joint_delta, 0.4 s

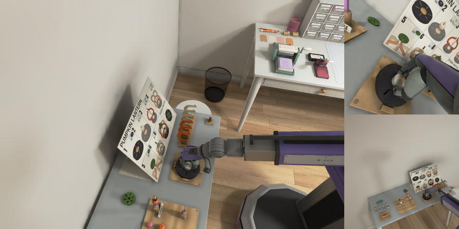R joints 14 74 88 -9 -38 16, 687 -165 41, 0 0 -100, 91 -41 0, 30, tips 16 22 122, 24 67 123, 6 69 123, -8 28 66, -17 31 58. Torso joints 700. Base. Camera 803 346 1070, -5 -62 -78, -100 7 1

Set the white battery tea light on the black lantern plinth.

R500499499500501500499t500500500i500500500m500500499r500500501l501500501
